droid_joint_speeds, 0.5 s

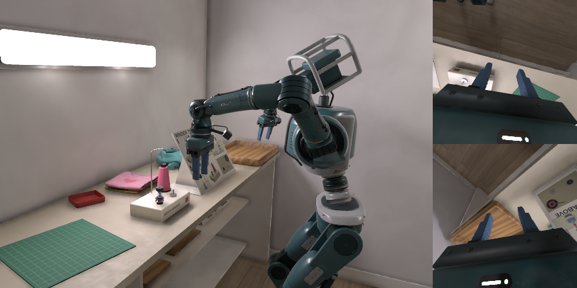R joints 97 106 -77 136 -91 100 -112, 281 -433 193, 20 -17 -97, 64 77 0, 54. L joints -25 128 21 102 123 -76 14, 426 365 217, 0 0 -100, 17 98 0, 54. Torso joints 391. Base. Camera 163 1415 553, 19 -96 -21, -98 -20 3

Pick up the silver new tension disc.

[0.00, -0.01, 0.00, 0.00, 0.00, 0.00, 0.01, 0.51, 0.00, 0.00, 0.00, 0.00, 0.00, 0.00, 0.00, 0.51, 0.000, -0.007, -0.173, 0.286]
